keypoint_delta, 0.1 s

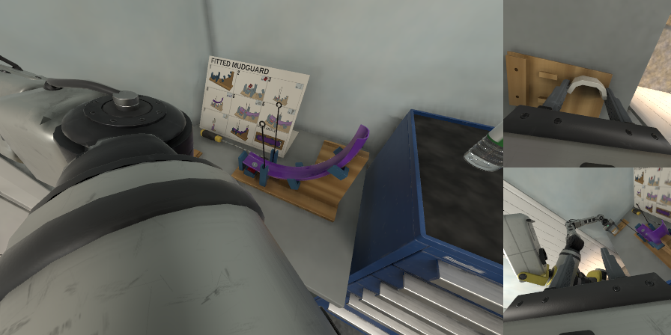R 296 25 115, -91 22 35, 41 63 66, 50. L -296 483 426, 11 99 -6, -48 0 -88, 64. Base. Head 60 48. Camera 1269, 0 74 67, 100 0 0

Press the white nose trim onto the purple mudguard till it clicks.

R500500500500500500500500500 L499477500506501509496501492 B500500500
